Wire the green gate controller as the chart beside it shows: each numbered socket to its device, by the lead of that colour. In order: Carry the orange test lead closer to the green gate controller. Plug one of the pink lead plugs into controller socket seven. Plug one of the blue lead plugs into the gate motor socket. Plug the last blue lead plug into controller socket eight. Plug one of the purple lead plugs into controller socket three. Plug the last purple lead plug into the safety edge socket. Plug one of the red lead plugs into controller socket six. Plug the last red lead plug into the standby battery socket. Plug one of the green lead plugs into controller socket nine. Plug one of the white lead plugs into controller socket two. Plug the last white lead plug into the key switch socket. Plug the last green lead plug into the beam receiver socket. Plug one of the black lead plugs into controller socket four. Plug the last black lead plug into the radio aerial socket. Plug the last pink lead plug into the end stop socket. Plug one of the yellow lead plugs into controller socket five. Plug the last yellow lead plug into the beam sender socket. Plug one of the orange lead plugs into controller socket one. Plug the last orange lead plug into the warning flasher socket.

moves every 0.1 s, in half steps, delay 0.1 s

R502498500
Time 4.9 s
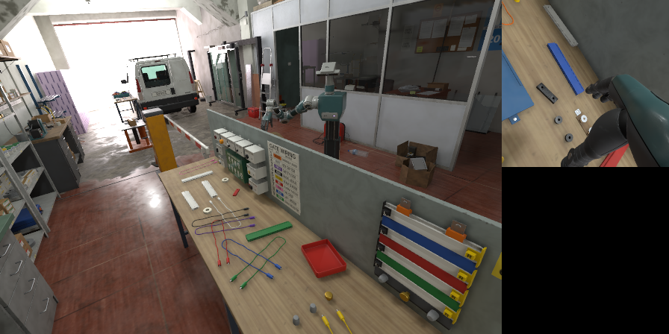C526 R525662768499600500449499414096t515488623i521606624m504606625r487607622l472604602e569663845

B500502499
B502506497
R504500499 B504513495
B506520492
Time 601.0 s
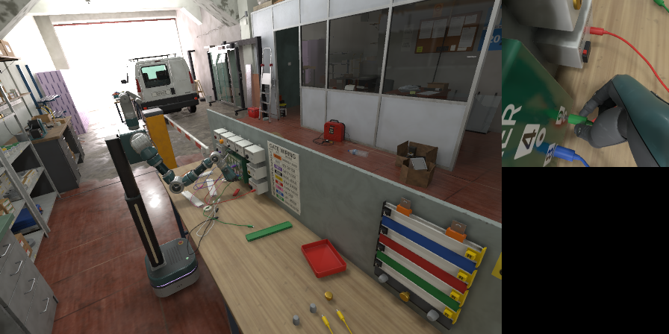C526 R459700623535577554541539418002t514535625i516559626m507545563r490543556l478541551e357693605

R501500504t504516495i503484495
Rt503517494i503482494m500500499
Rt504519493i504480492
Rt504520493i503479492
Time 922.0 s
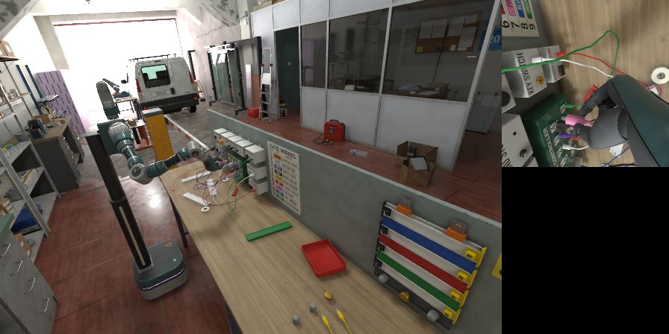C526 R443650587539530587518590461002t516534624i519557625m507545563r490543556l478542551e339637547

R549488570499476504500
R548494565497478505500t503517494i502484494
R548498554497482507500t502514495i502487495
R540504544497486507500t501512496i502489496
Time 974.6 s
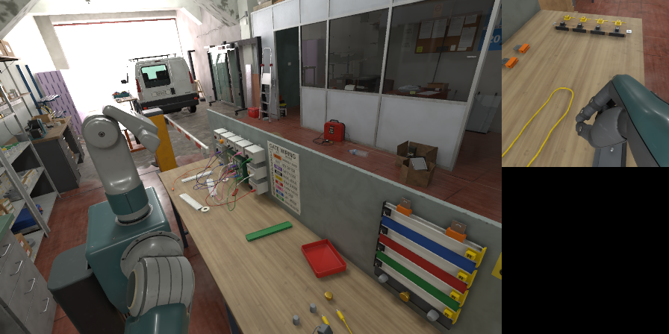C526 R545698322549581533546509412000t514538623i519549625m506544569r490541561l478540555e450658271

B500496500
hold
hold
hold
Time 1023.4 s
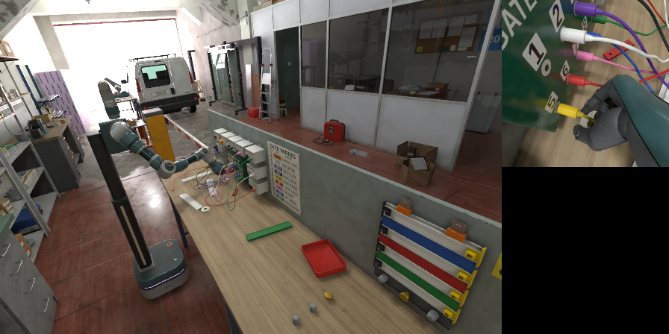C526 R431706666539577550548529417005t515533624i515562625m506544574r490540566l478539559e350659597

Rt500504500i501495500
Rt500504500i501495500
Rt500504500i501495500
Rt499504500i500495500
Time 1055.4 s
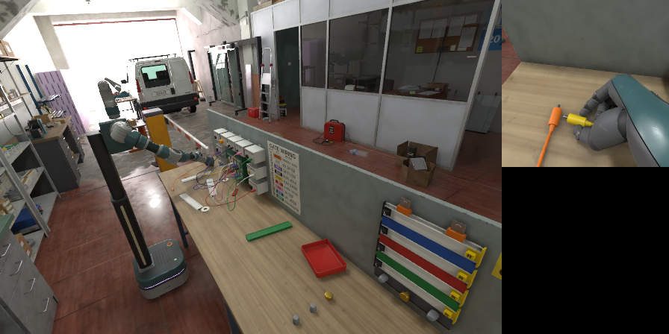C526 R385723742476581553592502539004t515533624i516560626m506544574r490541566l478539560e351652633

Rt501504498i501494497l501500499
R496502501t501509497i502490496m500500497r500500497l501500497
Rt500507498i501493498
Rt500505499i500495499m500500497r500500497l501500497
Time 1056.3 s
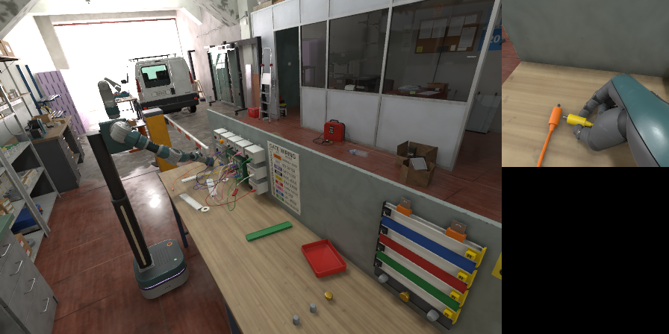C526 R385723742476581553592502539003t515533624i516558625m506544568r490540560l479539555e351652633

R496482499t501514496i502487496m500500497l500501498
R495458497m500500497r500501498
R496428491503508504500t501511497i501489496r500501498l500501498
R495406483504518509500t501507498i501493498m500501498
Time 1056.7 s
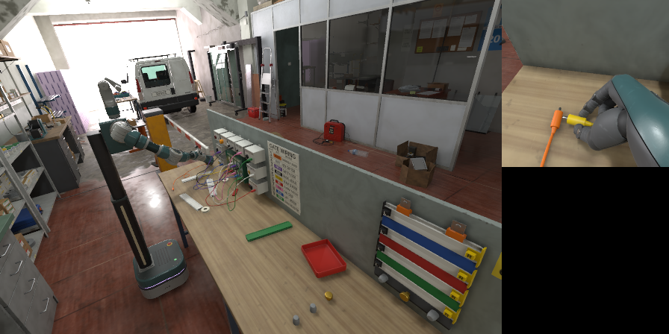C526 R385718741476581553592502539002t515534624i516558626m506544564r490541557l479541552e353651631

R493396473505528515500m500501500r499501499l500501500e521494449
R490398467505536519500t501509498i501492498e516496454
R491406461506542523500t501510497i501490497e507502460
R492414457509544525500t502511497i502488496m500500499r500501500e502506467
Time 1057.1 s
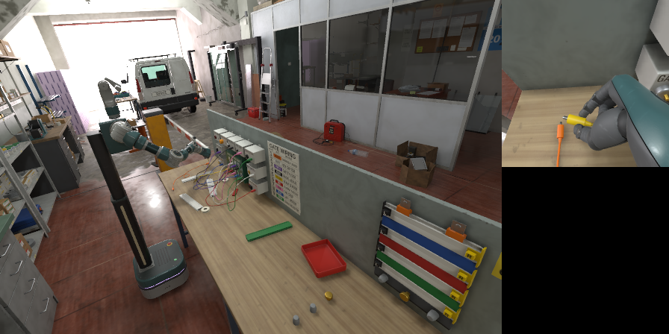C526 R384696735480576562598512518003t515534624i516558626m507545564r490542556l478542552e357651620

R494420452509544527500t501513496i502487495l500500499e500504467
R492428446509544529500t502514495i503486494r500501499e501504469
R492434443510544531500
R491440441510542531500
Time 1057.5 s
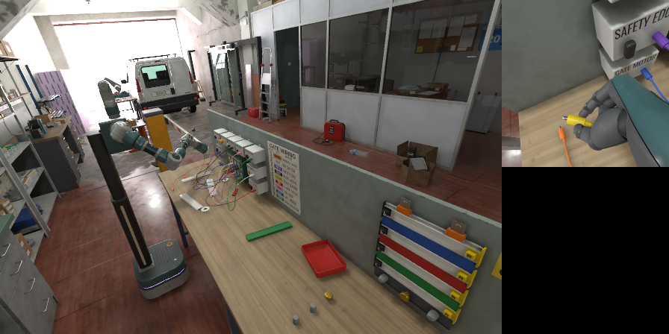C526 R384680725487568572594531488002t515534624i516558625m507545563r490543556l478542551e357652612

R493442440510540531500
R495442440510540531500
R503442438512540532500e500500476
R513442437514540532500e503496473
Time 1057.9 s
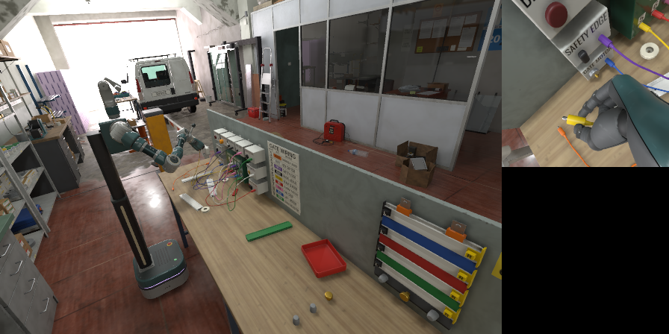C526 R384667712495561579578552465002t515534624i517558625m507545563r490543556l478542551e356654606

R527446436516540532500e503496471
R541448436518538531500e503496471
R556450437520536531500i501487496e503492473
R567452441520534531500t502509498i500492498e506490477
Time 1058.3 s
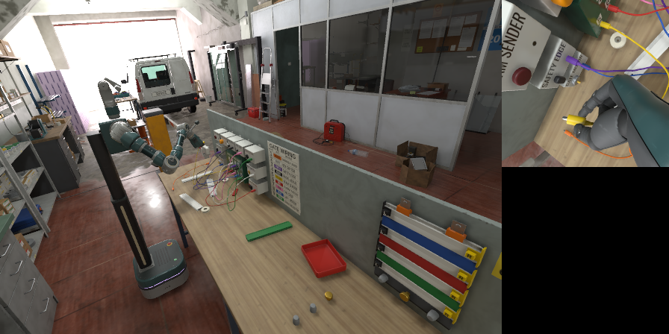C526 R391655698506550586552572454002t515534624i517558625m507545563r490543556l478542551e357653600

R574466458517530525500t502506498i500494498e511488492
R575480478511524518500t502508498i501491497m500500501r500500501l501500501e516484507
R565494499504516511500l501500500
R546502508501508506500t502506498i501493498l501500501
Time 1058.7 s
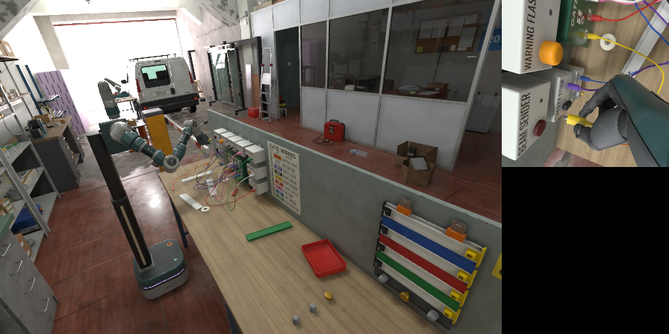C526 R408649691516543589530584454003t515534624i516558626m507545563r490543556l478542551e359651598

R524504508
Rm500499501r500499501l500499501
hold
R496498501
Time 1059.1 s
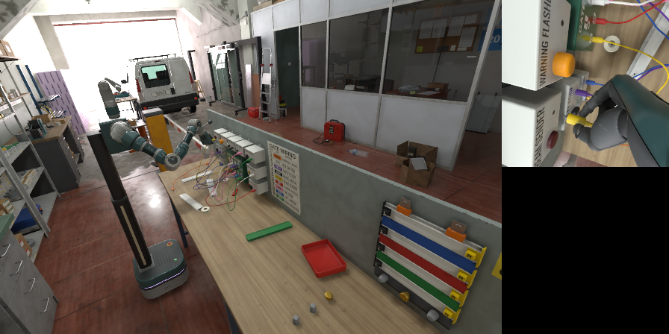C526 R413650692517543589527584454003t516533624i516559626m507544564r490542557l478541552e360649601

hold
hold
hold
R497498505
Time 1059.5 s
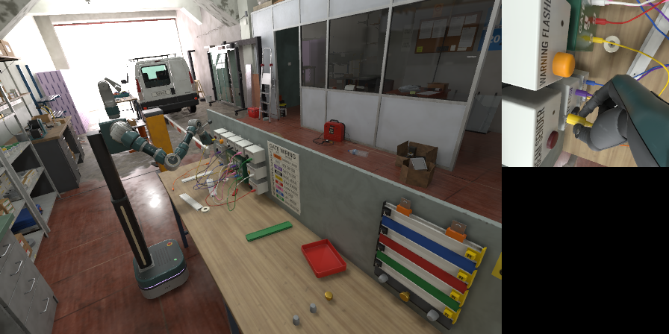C526 R413650692517543589528584454003t516534624i516559626m507544564r490542558l478541552e360649601

hold
Rt500506499m500500501
hold
hold
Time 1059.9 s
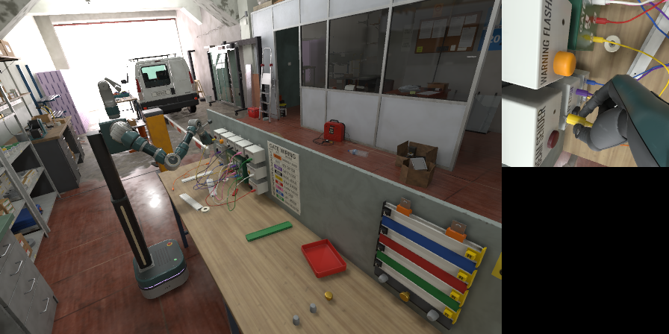C526 R413649692517543589528584454003t516533624i516559626m507544565r490542558l478541552e360649601

hold
hold
hold
R502502502498508502500
R507504503497512505500t501507498
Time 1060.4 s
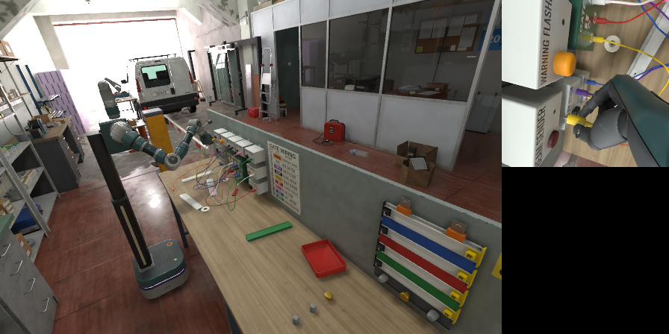C526 R413649692517543589528584454003t515533624i516558626m507544565r490542558l478541552e360649601

R507502507
R507500507498504500500
R505498505
R503498504
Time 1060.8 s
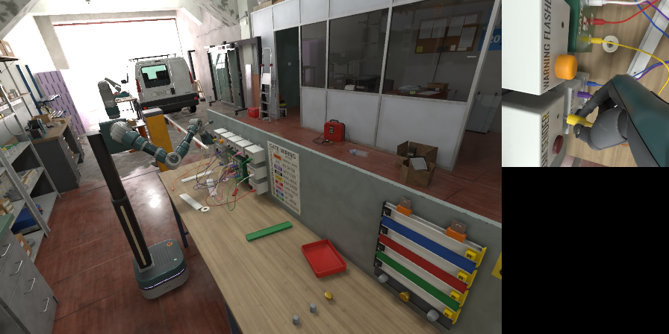C526 R415650693521545587523584451002t516534624i516559626m507544565r490542558l478541552e361648604

hold
hold
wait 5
R498498502
R500496502
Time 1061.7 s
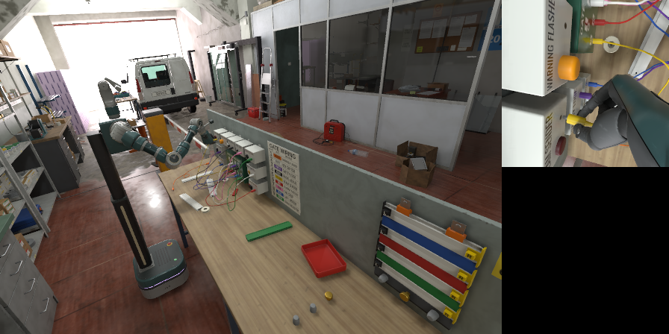C526 R416650694521545587523584451002t516534624i516559626m507544565r490542558l478541552e361648604

R503496504
R503498506
hold
hold
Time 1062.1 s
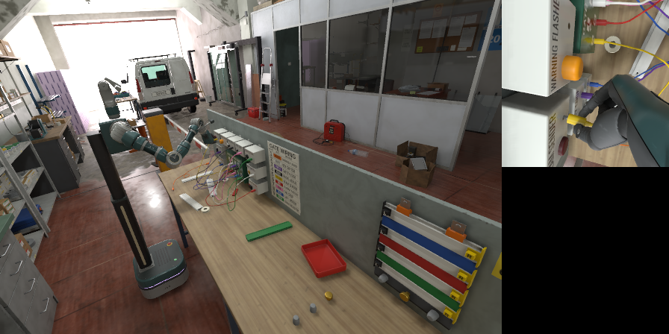C526 R417650694521545587523584451002t515534624i516559626m507544565r490542558l478541552e362647605

Rt501509497i501491497m500501499r500501499
Rt501510497i501489497m500501498l500501499
Rt502512497i502488496
Rt502513496i502486495r500500499
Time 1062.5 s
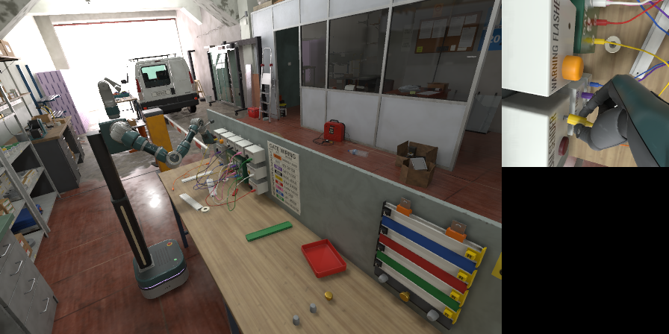C526 R417650694521545587523584451002t515534624i516559626m507545564r490543557l478541552e362647605

Ri503485495
Rt503515495i503484494
hold
hold
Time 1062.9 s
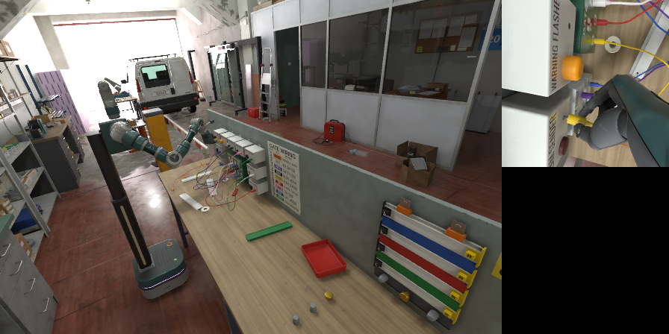C526 R417650694521545587523584451002t515535624i516558626m507545563r490543556l478542551e362647605

R496498501
hold
R496498503
R499498504t502510497i501489496m500500499r500501499
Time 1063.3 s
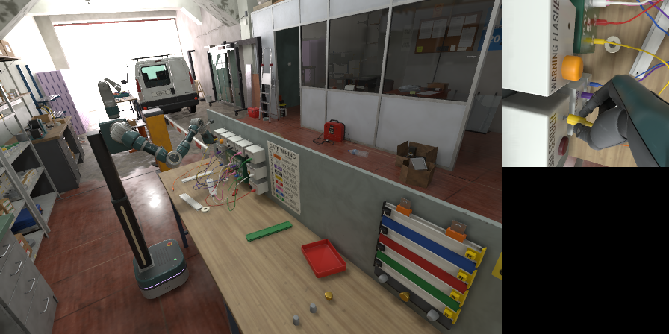C526 R417650694521545587523584451002t515535624i516558626m507545563r490543556l478542551e362647605

Rt501506498i500493498
R501498504t502507498i501492497m500500501r499500500
Rt502509498i502490497m500500501
Rt502511497i502488496
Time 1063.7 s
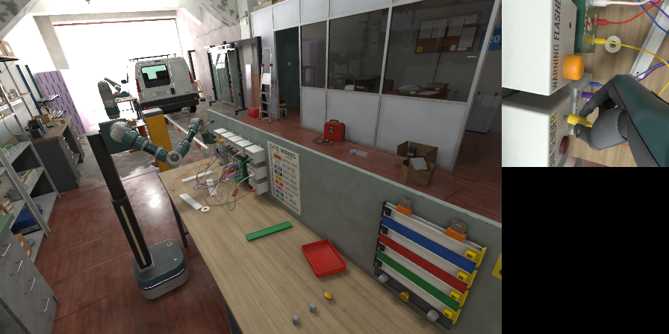C526 R417650695521545587523584451003t515534624i516559626m507545563r490543556l478542551e362647606

Rt502512496i502487495m500500499
R500500502502500500500t503516494i503482493
R500500502504500501500t503518493i503480492
R502500502509500504500t503519493
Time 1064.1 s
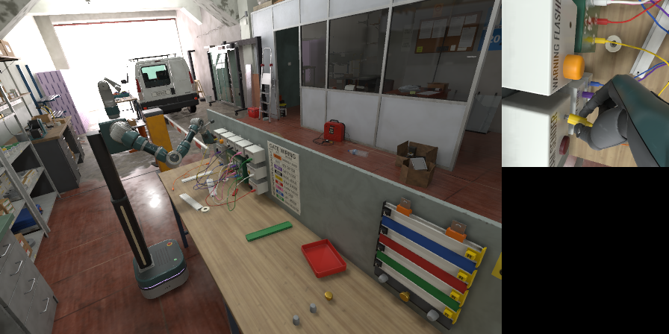C526 R417650695521544587523584452002t515535624i516558626m507545563r489543556l478542551e362647606

R502500502509500504500i504480492
R503500504509500504500
R503500504
hold
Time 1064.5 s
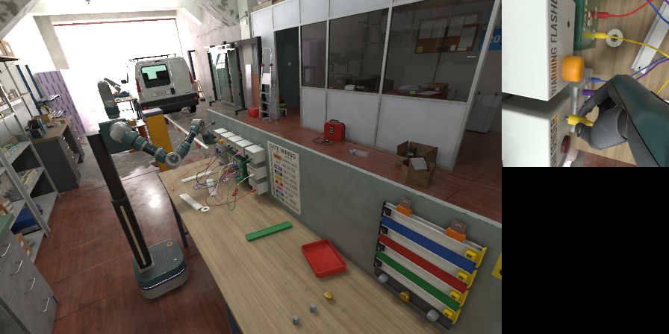C526 R417650695519540590519588456000t514536623i519558626m507545563r489543556l478542551e361648605

Rt506516494i500479491
hold
hold
Rt507518493i503481492
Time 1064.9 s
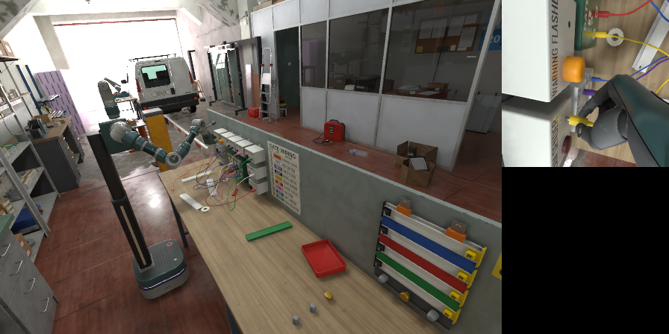C526 R418650695519540590519588457001t513536623i516558625m507545562r489543556l478542551e361649605

hold
hold
hold
hold
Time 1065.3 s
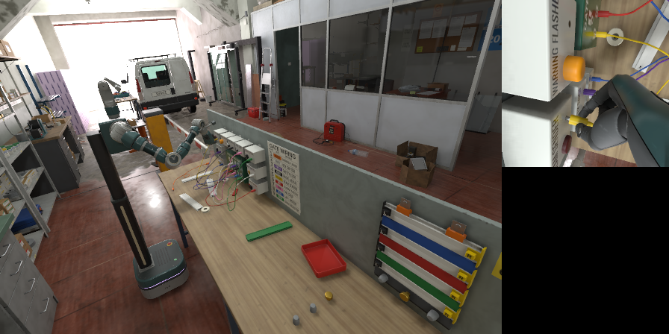C526 R418650695519540590520588457001t513536623i516558625m507545562r489543556l478542551e361649605

Rt508518494
hold
hold
hold
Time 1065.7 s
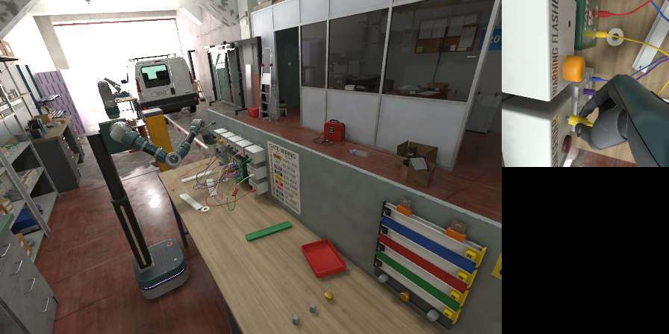C526 R418650695519540590520588457001t514535624i516558625m507545562r489543556l478542551e361649605

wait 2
R502498502
R503498504
R505496505
hold
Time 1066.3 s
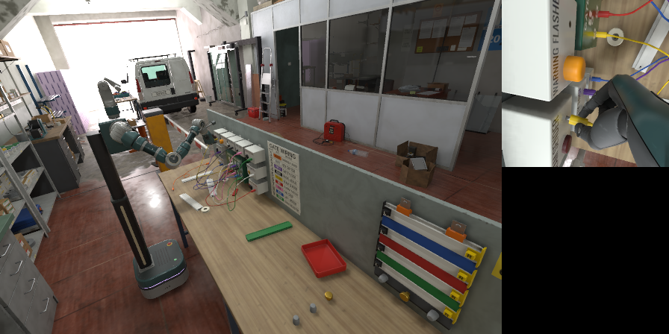C526 R418650695519540590520588457001t514536624i516558625m507545562r489543556l478542551e361648605

R505498505
hold
hold
R505498503
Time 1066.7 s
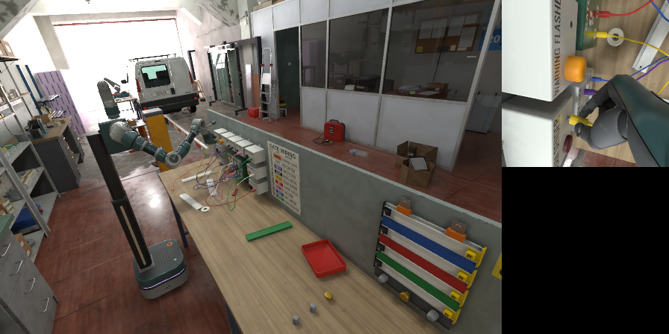C526 R418650695519540590520588457001t515536624i516558625m507545562r489543556l478542551e361648606

R507498503
R509498503
hold
Rt499509497i502489496
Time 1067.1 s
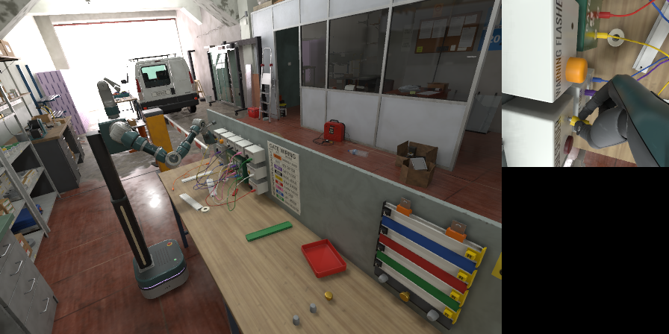C526 R419650695519540590520588457000t518541622i517552623m507545562r489543556l478542551e361648606

R497498505t498503499i501495499m500500501r501500501
Rt497496501i499505501m499499512r501497510l501497508
Rt498502500i500500499m499499510r501498508l501497507
Rt498498501i499504501m500499509r500499507l501498507
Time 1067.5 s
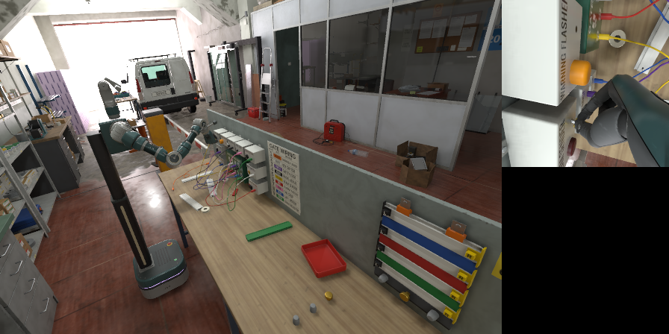C526 R420649695519540590519588457000t517540623i517552624m507544566r490542559l478541553e361648606

Ri500502501m500500503
Rt499499500i500500501m500500501r500500501l500501500
Rt500500499i500498499m500500498r500500499l500500498
Ri500499499r500500498
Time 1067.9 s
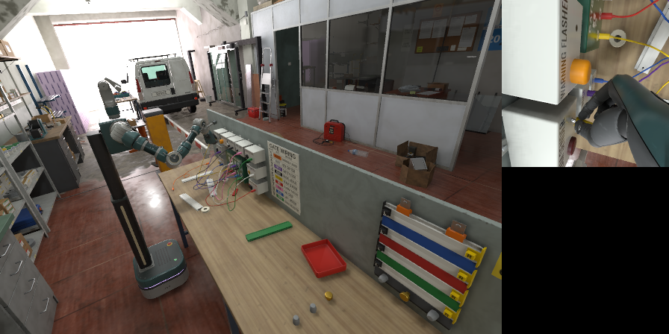C526 R420649695519540590520588457000t516539624i517555625m506543574r490541566l479539559e361648606

Rt501499500i500501499
Rt500497500i499503500
Rt500491501i499508501m500500501r500500501l500500501
Rt499491501i499509501r500500502
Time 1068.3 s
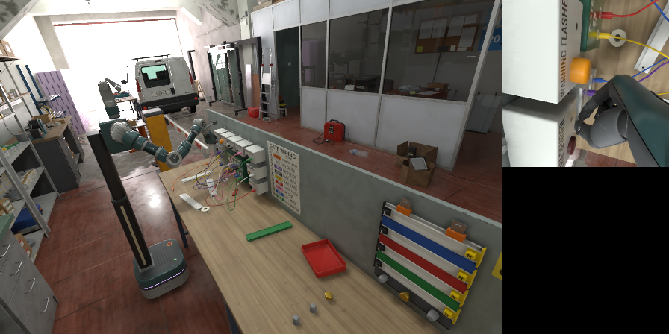C526 R420650696519540590520588457000t517538623i516555624m506543572r490540564l478539558e361648606

Ri499507501m500500502
Ri499504501l501500501
Rt499498501
Ri500501500
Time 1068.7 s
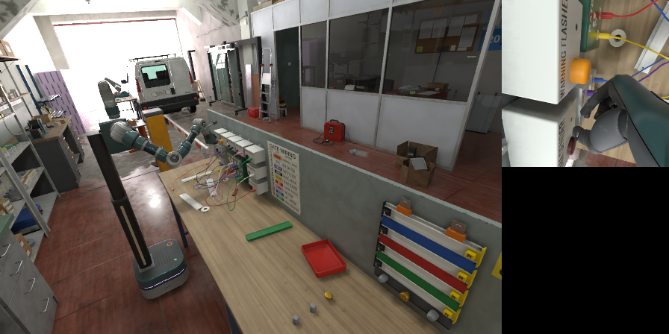C526 R420649695519540590520588457009t516530624i515564625m506543574r490540566l478539559e361648606

Ri500501500
R490500500500496500500
R477502498498488500500
R469504495498482500500
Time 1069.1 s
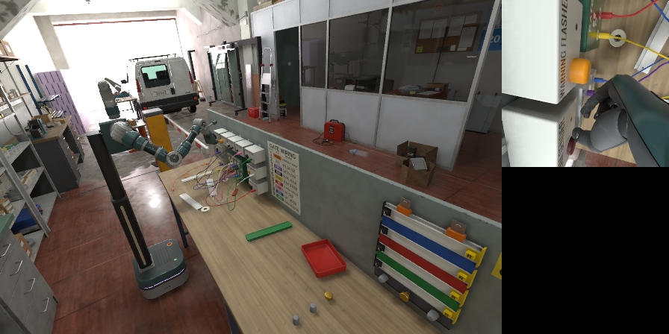C526 R419650695518540590520588457011t515528625i515565625m506543574r490540566l479539559e361648606

R464504494496480501500
R468508502496484501500
R474512515
R483512519
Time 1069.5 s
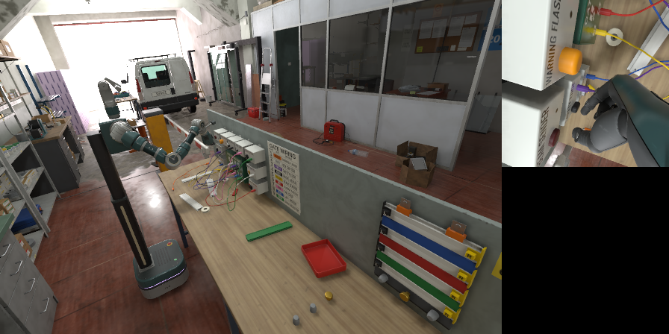C526 R413651694507542591525587458011t515528625i515565625m506543574r490540566l479539559e360649603

R490506512
hold
hold
hold
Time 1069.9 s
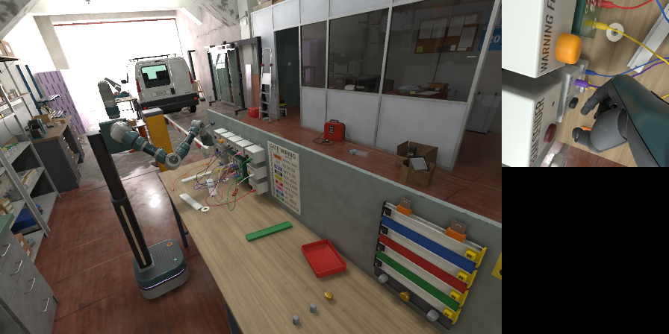C526 R411653697506542590525587458011t515528625i515565625m506543574r490540566l479539559e360650605

hold
R478496492t500499500i500501500e499500484
R456498481498500498500
R431512480490500492500
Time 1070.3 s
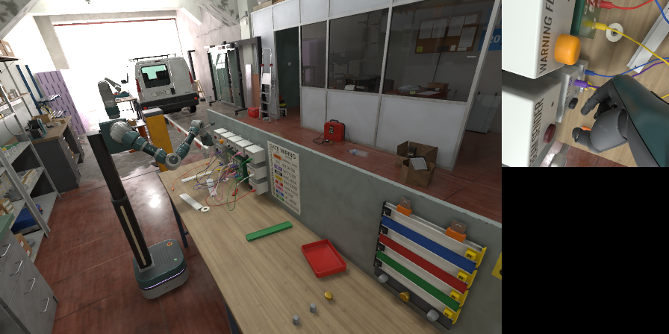C526 R410653696506542591525587458011t515528625i515565625m506543574r490540566l479539559e360650603

R421530488479502485500
R426550507470504479500
R441562525465506474500
R455572534463506472500
